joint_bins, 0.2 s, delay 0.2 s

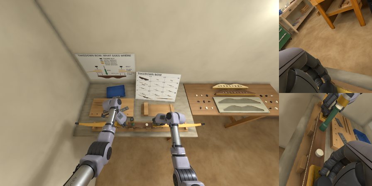R joints 10 -2 82 33 -81 -74, 461 -157 110, 0 0 -100, 31 95 0, 33, tips 14 23 124, 23 72 125, 5 69 125, -11 40 62, -27 37 56. L joints 31 -6 50 24 -103 -126, 465 152 112, 1 1 -100, 65 76 1, 33, tips 16 -23 124, 23 -72 125, 5 -71 125, -11 -40 62, -27 -38 56. Torso joints 719. Base. Head 0 58. Camera 229 0 968, 53 0 -85, 0 -100 0

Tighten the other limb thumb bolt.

159 120 76 104 101 51 104 128 129 128 128 127 128 128 128 128 128 128 128 128 128 128 99 130 170 128 166 202 105 128 128 128 128 128 128 128 128 128 128 128 129 128 128 129 128 128 128 128 128 128
